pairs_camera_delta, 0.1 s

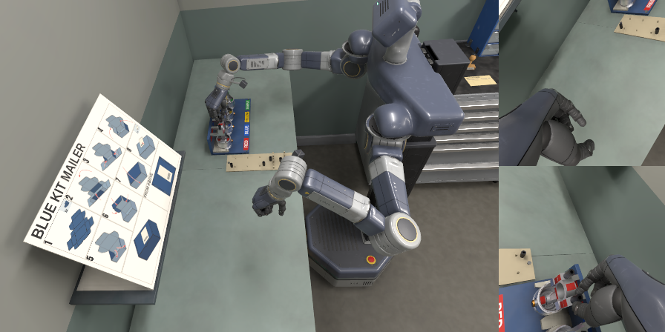R -128 -210 1384, 9 63 77, -71 59 -40, 1, tips 13 35 124, 17 58 126, 7 45 72, -9 41 65, -21 40 57. L 78 137 963, 32 69 65, 84 11 -53, 12, tips 15 -27 124, 15 -65 125, 7 -43 74, -10 -40 66, -22 -39 60. Base. Camera 1074, -9 -63 -77

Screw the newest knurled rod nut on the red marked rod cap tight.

R: position x=+0 y=+0 z=+0 grip=-1 thumb thumb_x=+4 thumb_y=+3 thumb_z=-2 index index_x=-1 index_y=-3 index_z=-1 middle middle_x=+0 middle_y=+0 middle_z=+0 ring ring_x=+0 ring_y=+0 ring_z=+0 little little_x=+0 little_y=+0 little_z=+0 | L: position x=+0 y=+0 z=+0 grip=-1 thumb thumb_x=+0 thumb_y=+0 thumb_z=+0 index index_x=-1 index_y=+0 index_z=+0 middle middle_x=+0 middle_y=+0 middle_z=+0 ring ring_x=+0 ring_y=+0 ring_z=+0 little little_x=+0 little_y=+0 little_z=+0
